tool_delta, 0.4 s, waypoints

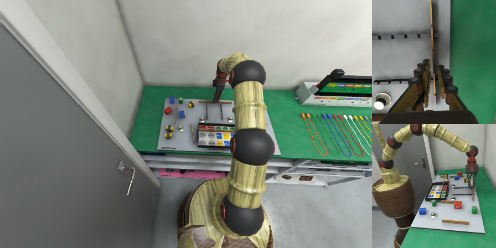R 225 812 747, 0 100 0, 5 0 100, 14. Base. Camera 1732, 0 84 54, 100 0 0

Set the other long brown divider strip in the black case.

R500500521499500500486 B500500500
